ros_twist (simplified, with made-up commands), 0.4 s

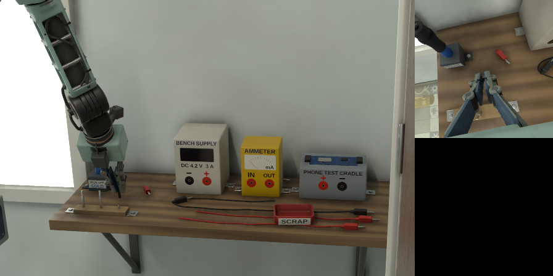R 604 -60 44, 51 7 -86, 17 -99 2, 6. Base. Camera -754 -712 664, 90 28 -33, 29 -96 -4

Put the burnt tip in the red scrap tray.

twist: {linear: {x: -0.010, y: -0.096, z: 0.120}, angular: {x: -0.01, y: -0.12, z: -0.18}}
gripper: {position: 0.000}
cmd_vel: {linear: {x: 0.000, y: 0.000}, angular: {z: 0.000}}
